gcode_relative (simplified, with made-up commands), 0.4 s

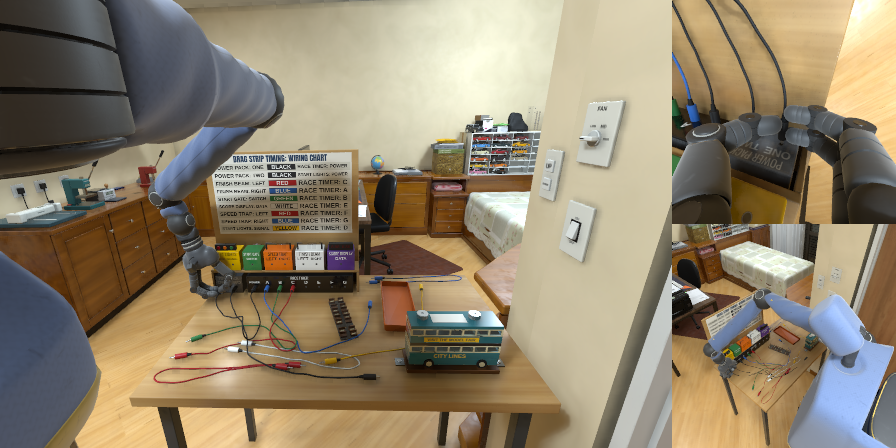R 808 -66 23, 5 -28 -96, 5 96 -28, 3, tips 0 -14 159, 15 9 161, -15 13 161. Base. Camera -122 -425 556, 95 -4 -31, -5 -100 -2

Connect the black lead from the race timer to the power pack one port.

G91 G1 X5.2 Y-0.1 Z-0.5 A0.0 B-0.3 C0.0 S0.0
